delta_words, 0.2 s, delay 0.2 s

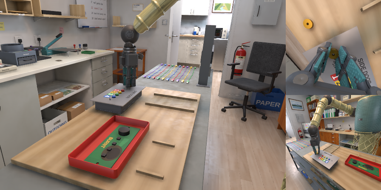R -59 281 949, -1 100 0, 45 0 -89, 22. Camera 367, 1 34 94, 100 -3 0

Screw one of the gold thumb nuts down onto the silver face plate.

R up 1 ccw 1 open 16
